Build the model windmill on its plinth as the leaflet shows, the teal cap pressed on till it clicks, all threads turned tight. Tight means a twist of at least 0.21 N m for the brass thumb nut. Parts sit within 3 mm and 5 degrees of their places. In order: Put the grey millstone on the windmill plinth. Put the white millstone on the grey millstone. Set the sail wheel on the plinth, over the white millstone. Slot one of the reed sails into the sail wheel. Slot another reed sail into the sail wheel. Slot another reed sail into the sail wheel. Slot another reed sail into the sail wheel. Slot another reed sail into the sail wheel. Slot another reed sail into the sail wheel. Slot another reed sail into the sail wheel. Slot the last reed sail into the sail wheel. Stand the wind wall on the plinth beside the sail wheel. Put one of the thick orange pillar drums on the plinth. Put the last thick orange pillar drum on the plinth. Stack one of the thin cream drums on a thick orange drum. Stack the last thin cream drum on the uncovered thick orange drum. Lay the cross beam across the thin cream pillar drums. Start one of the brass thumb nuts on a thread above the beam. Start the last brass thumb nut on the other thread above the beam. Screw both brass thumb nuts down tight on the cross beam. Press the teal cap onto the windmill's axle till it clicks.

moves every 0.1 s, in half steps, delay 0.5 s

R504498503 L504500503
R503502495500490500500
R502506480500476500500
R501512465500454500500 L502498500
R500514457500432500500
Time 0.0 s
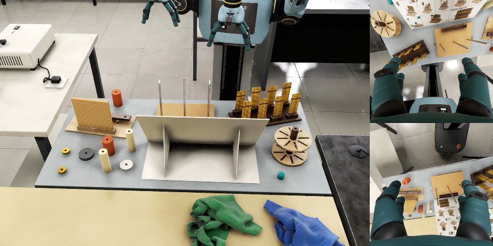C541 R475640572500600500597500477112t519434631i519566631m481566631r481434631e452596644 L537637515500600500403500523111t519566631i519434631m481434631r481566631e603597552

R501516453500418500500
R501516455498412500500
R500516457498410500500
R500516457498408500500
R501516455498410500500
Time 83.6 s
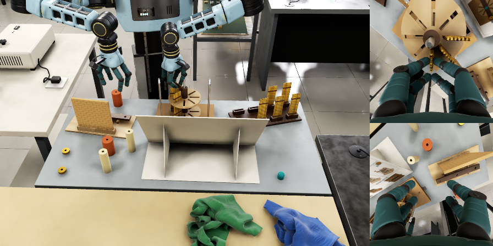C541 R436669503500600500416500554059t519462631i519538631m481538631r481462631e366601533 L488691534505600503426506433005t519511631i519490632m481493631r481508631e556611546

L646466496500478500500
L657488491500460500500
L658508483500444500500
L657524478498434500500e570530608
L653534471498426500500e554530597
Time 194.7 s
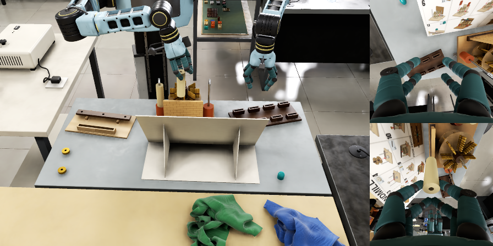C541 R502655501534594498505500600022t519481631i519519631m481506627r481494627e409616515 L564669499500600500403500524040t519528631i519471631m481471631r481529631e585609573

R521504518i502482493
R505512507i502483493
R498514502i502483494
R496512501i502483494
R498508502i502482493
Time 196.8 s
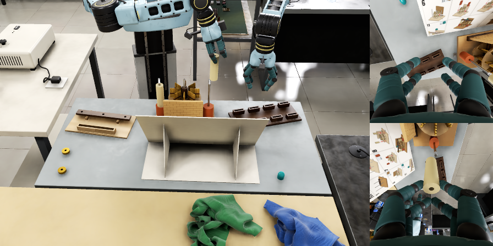C541 R530651518534594498505500600023t519481631i519520631m481507627r481494627e435612520 L564669499500600500403500524040t519528631i519471631m481471631r481529631e585609573

Ri503482493
R495498503i503482493
R490500510i503482493
R482502517i503482493
R480502520i503482493
R480502518502500498500i503482493
R487502514i503482493
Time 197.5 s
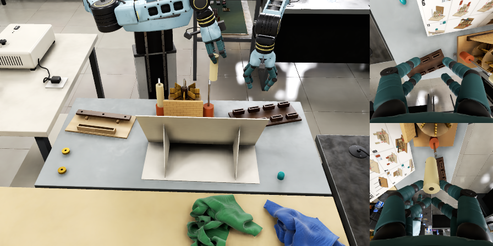C541 R530652518534594498505500600023t519481631i519520631m481507627r481494627e435612520 L564669499500600500403500524040t519528631i519471631m481471631r481529631e585609573

R493504507i503482493
R495504503i503482493
R498506502i503482493
R498506502i504482493
R498508502i504482493
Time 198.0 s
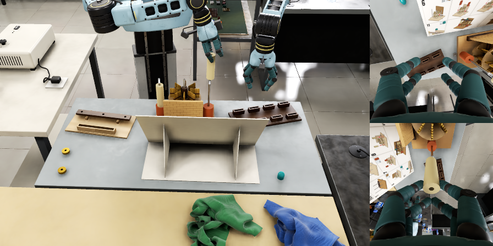C541 R527652522535594499505499600023t519481631i519520631m481507627r481494627e432613518 L564669499500600500403500524040t519528631i519471631m481471631r481529631e585609573

R496512501i504482493
R495520503i504482493
R497524504t499511497i504482493
R497528504i504482493
R498530502i504482493
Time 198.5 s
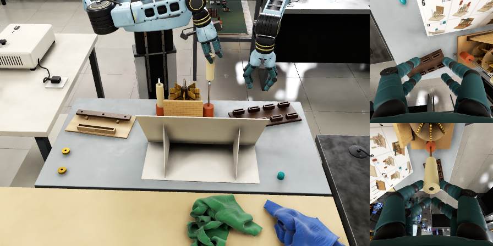C541 R527653522535594499505499600023t519481631i519520631m481507627r481494627e432613518 L564669499500600500403500524040t519528631i519471631m481471631r481529631e585609573

R496536501i504483494m500497499r500503499
R498554502t500510497i504483494m500498499r500502499
R498574502i504484494
R498590502i504485494m500499499r500501499
R496592501t500509497i504485495
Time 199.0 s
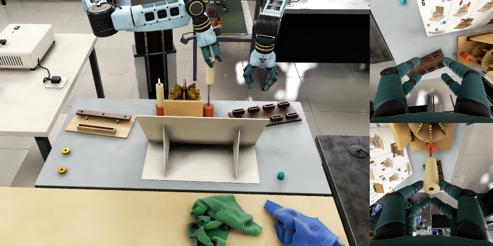C541 R526659522535594499505499600023t518480631i519519631m481507627r481494627e431616518 L564669499500600500403500524040t519528631i519471631m481471631r481529631e585609573

R495584503i504485495
R497570504t500510496i504484494m500498499r500502499
R497552504t501511496i504483493m500497498r500503498
R498536502t501512496i504482493m500496498r500504498
Rt500513496i504480492m500494498r500506498
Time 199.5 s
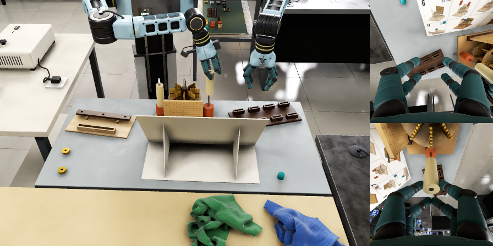C541 R527675522535594499505499600023t518480631i519519631m481507627r481493627e431623518 L564669499500600500403500524040t519528631i519471631m481471631r481529631e585609573

Rt500514495i503478491m500493497r500507497
Ri504478491
R497500504i504479491m500494497r500506497
Rt500513496i504480492m500495498r500505498
Rt500512496i504480492
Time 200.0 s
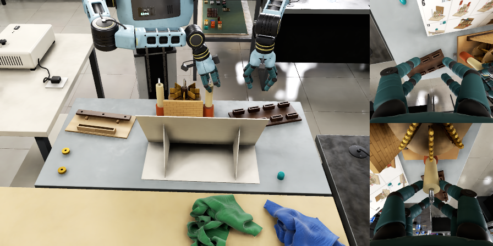C541 R526686522535594499505499600022t518481631i519519631m481507626r481494626e431628519 L564669499500600500403500524040t519528631i519471631m481471631r481529631e585609573

R498498502i504480492r500504498
Rt500509497i503485494m500497498r500503498
Rt500503499i501495498m500499499r500501499
R498496502t500499500i500501500m500501500r500499500
R498494502t500497500i500503500m500503500r500497500
R498488502t500495500i500505500m500505501r500495501
R496474501t500483500i500517500m500522503r500478503
R491458502t500485500i500515500m500525504r500475504
R469448502500502502500t500490500i500511500m500522503r500478503
R440448502499502504500m500513501r500487501
R402456501500502508500
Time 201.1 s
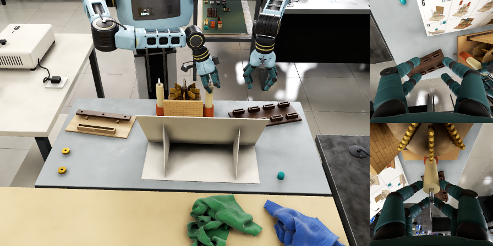C541 R527687522535594499505499600027t518479631i519521631m481508627r481492627e431629519 L564669499500600500403500524040t519528631i519471631m481471631r481529631e585609573

R371468501500504510500r500496500
R353484501502504513500m500502500
R346496504502504513500
R344508505503504515500
R345518508503506517500
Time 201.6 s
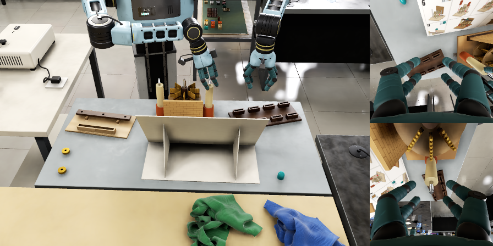C541 R521677522534594498506500600057t518463631i519537631m481534631r481466631e423624516 L564669499500600500403500524040t519528631i519471631m481471631r481529631e585609573

R347528508503506517500
R347536510503506517500
R349546511503506517500
R353554513503506517500
R356562514503506517500
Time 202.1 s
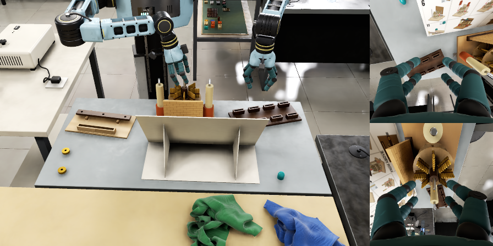C541 R493675522528596497509500600058t518463631i519537631m481536631r481463631e401622515 L564669499500600500403500524040t519528631i519471631m481471631r481529631e585609573

R360568517503506517500
R366576516503504517500
R370584519503504515500
R374592518503504515500
R380596521504504513500
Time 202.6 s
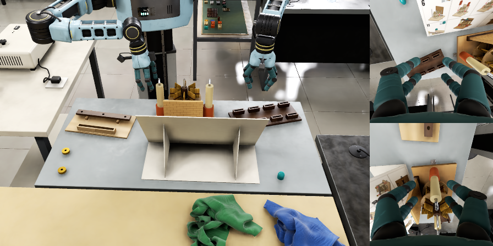C541 R460683523517598497514500599058t518463631i519537631m481536631r481463631e375624525 L564669499500600500403500524040t519528631i519471631m481471631r481529631e585609573

R388598520502504513500
R400594519500504510500
R422576515
R447556512501502504500
R470534508
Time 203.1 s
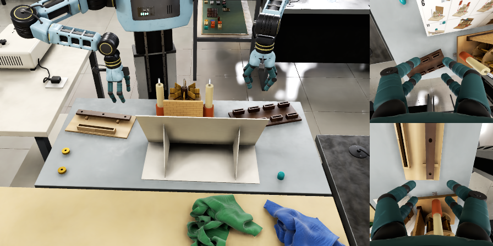C541 R432700526507600499517500599058t518463631i519537631m481537631r481463631e355627543 L564669499500600500403500524040t519528631i519471631m481471631r481529631e585609573

R487520504
hold
hold
R500500502
hold
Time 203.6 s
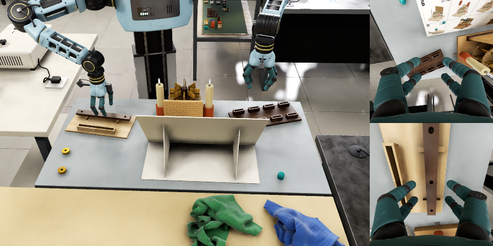C541 R412718529501600500519500598058t518463631i519537631m481537631r481463631e348628554 L564669499500600500403500524040t519528631i519471631m481471631r481529631e585609573

hold
hold
hold
R504500501
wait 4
R502514502t501512500i500488500m500488500r500512500
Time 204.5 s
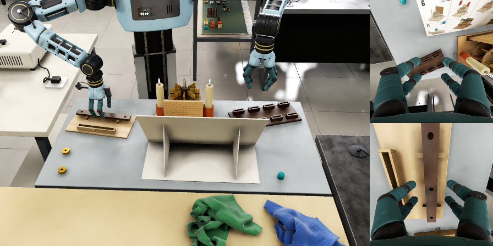C541 R410721530500600500520499598058t518463631i519537631m481537631r481463631e348628555 L564669499500600500403500524040t519528631i519471631m481471631r481529631e585609573

R502528500498500502500e513508478
R502532500t500512500i500488500m500488500r500512500
R500524500t500512500i500488500m500488500r500512500
R500512502500500500500t500508500
Rt500506498i500490497m500491497r500510497
Rt500513495i500479492m500480492r500519492
